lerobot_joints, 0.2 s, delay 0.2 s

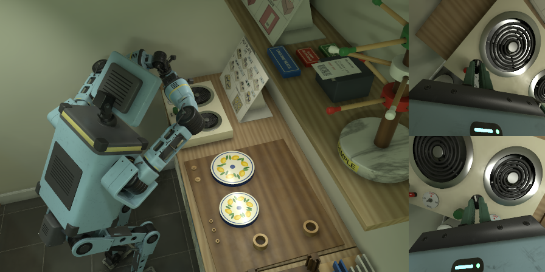R joints 149 6 -102 82 -84 77 71, 583 32 134, 35 3 -94, 7 -100 0, 10. L joints 135 37 -86 85 -98 88 51, 652 219 135, 34 1 -94, 4 -100 0, 10. Torso joints 281. Base. Camera -297 -1219 1420, 44 56 -70, 75 -66 -6
{"right_j1.pos": 149.0, "right_j2.pos": 6.2, "right_j3.pos": -102.4, "right_j4.pos": 82.4, "right_j5.pos": -84.0, "right_j6.pos": 77.1, "right_j7.pos": 71.2, "right_grip.pos": 10, "left_j1.pos": 135.3, "left_j2.pos": 36.5, "left_j3.pos": -86.2, "left_j4.pos": 85.2, "left_j5.pos": -97.8, "left_j6.pos": 88.2, "left_j7.pos": 51.0, "left_grip.pos": 10, "t1.pos": 280.5, "forward.pos": 0.0, "left.pos": 0.0, "turn_left.pos": 0.0}

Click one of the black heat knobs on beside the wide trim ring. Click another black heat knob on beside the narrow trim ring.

{"right_j1.pos": 149.0, "right_j2.pos": 6.3, "right_j3.pos": -102.3, "right_j4.pos": 82.4, "right_j5.pos": -84.0, "right_j6.pos": 77.0, "right_j7.pos": 71.2, "right_grip.pos": 0, "left_j1.pos": 135.4, "left_j2.pos": 36.4, "left_j3.pos": -86.2, "left_j4.pos": 85.1, "left_j5.pos": -97.8, "left_j6.pos": 88.2, "left_j7.pos": 50.9, "left_grip.pos": 0, "t1.pos": 280.5, "forward.pos": -5.5, "left.pos": 6.5, "turn_left.pos": 3.1}
